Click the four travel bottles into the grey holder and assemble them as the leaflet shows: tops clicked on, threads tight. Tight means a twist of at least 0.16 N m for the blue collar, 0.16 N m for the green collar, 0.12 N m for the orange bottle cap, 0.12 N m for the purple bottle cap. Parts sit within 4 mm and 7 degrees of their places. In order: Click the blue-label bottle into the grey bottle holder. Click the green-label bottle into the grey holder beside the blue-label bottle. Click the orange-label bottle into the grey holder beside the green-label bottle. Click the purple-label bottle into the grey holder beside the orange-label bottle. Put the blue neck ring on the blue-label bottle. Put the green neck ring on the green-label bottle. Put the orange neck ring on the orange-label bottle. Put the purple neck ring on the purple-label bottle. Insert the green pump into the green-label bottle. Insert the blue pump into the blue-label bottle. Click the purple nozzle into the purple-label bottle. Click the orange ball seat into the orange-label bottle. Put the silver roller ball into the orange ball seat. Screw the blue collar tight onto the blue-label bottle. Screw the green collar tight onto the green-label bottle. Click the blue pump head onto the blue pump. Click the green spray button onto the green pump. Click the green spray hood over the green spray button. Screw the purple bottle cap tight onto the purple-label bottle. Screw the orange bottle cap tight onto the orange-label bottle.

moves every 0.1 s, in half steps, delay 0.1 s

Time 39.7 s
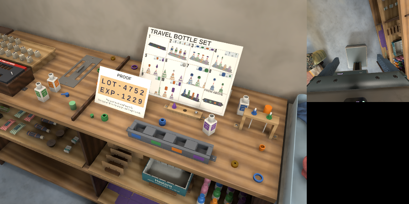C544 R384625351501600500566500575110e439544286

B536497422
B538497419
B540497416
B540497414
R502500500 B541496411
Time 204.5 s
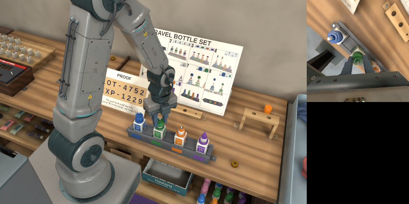C544 R505684416500600501593500536029e472550383

R500504502500624502500
R500504502500624502500e477504528
R502504502500624500500
R502504502502624500500
R502504502502626500500
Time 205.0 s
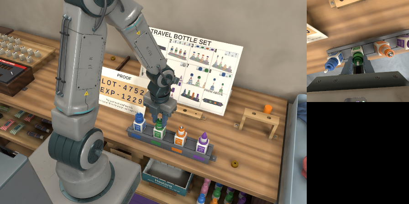C544 R505684416501600501577500437029e467550388

R502504502502626500500
R502504502500624500500
R502504502502624502500
R502506502502624500500
R502506500502624500500
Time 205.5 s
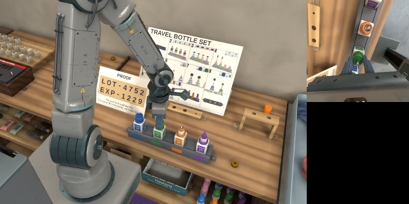C544 R505684416501600500482500402029e462551394

R502506500500624500500
R502506500500624500500
R502506500500624500500e466520545
R502506500500624500500
R502506500500624500500
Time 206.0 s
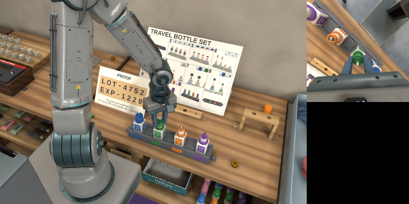C544 R505684416501600499403500477029e453555404

R502506500500624500500
R500506500500624500500
R500506500500624500500
R500506500500624500500
R500506500500624500500
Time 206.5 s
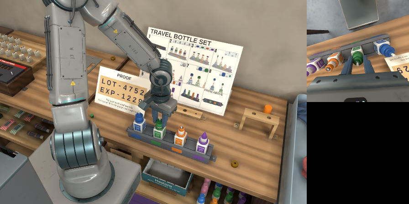C544 R505684416500600499425501566029e446561413

R500506500500618500500
R500506500502578500500
R500506500502534500500
hold
hold
